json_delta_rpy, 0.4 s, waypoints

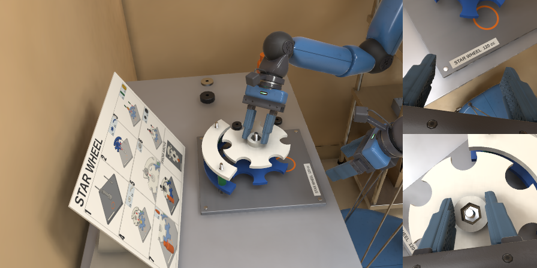R 527 23 969, 31 53 -79, 86 -51 0, 37. L 350 132 967, 50 -40 -77, -62 -78 0, 80. Base. Camera 656 755 1611, 0 -76 -65, -100 5 -7

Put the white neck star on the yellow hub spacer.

{"right": {"position": {"x": -0.4, "y": -0.2, "z": -9.1}, "rotation": {"roll": 0.0, "pitch": -0.1, "yaw": 0.0}, "grip": 0.28}, "left": {"position": {"x": -0.1, "y": -0.1, "z": 0.1}}, "base": {"forward": -0.4, "left": 0.0, "turn_left": 0.0}}
